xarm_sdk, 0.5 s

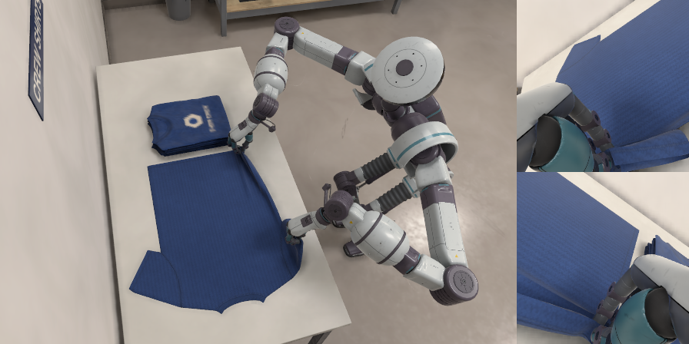R 710 -169 42, -7 0 -100, 100 2 -7, 0, tips 25 54 150, 31 73 155, 6 68 153. L 617 327 98, -6 -1 -100, -100 -1 6, 0, tips 22 -56 150, 33 -70 155, 6 -67 153. Base. Camera 1028 937 1509, -20 -54 -82, -96 27 6
right.set_servo_cartesian([709.6, -169.2, 42.2, -176.2, 0.0, 90.9])
right.set_gripper_position(0)
right.move_thumb(24.8, 53.9, 150.5)
right.move_index(30.7, 73.2, 154.7)
right.move_middle(5.9, 68.3, 152.7)
left.set_servo_cartesian([617.3, 327.3, 98.4, 176.8, -0.4, -89.5])
left.set_gripper_position(0)
left.move_thumb(22.1, -56.4, 150.1)
left.move_index(32.7, -70.3, 154.6)
left.move_middle(6.4, -66.8, 152.7)
base.move(0.0, 0.0, 0.0)

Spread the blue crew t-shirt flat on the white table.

right.set_servo_cartesian([722.0, -169.7, 54.2, -169.4, 0.2, 90.8])
right.move_thumb(25.8, 79.1, 138.5)
right.move_index(29.1, 49.2, 144.5)
right.move_middle(6.5, 60.3, 148.7)
left.set_servo_cartesian([663.6, 328.6, 136.6, 172.4, -0.1, -89.5])
left.move_thumb(25.7, -81.8, 137.3)
left.move_index(29.2, -48.5, 144.4)
left.move_middle(6.9, -58.6, 148.5)
base.move(-0.1, -0.1, 0.0)
